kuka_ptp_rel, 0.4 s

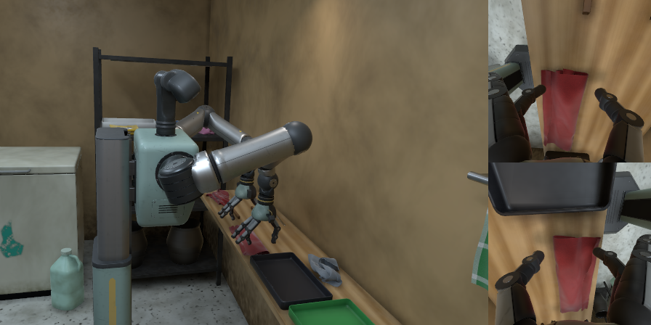R joints 113 5 -116 110 -60 16 11, 416 20 57, -4 0 -100, -100 -3 4, 78, tips 0 -51 145, 23 101 131, 0 45 147, -23 102 129. L joints 117 53 -125 125 -71 8 -23, 424 268 56, -3 -1 -100, 100 -1 -3, 79, tips 0 51 145, 23 -101 131, 0 -46 147, -23 -103 129. Torso joints 711. Base. Camera -110 -1334 691, 30 93 -23, 95 -29 6

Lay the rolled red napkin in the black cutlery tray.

R: PTP_REL {A1 -1.90, A2 -0.60, A3 -1.02, A4 -0.82, A5 0.50, A6 -1.71, A7 0.39}
R: GRIP(70.6)
R: SET_thumb({thumb_x 0.0, thumb_y 2.2, thumb_z 0.0})
L: PTP_REL {A1 -2.43, A2 -0.86, A3 -0.49, A4 -0.77, A5 1.17, A6 -2.24, A7 0.83}
L: GRIP(72.0)
L: SET_thumb({thumb_x 0.0, thumb_y -2.3, thumb_z 0.0})
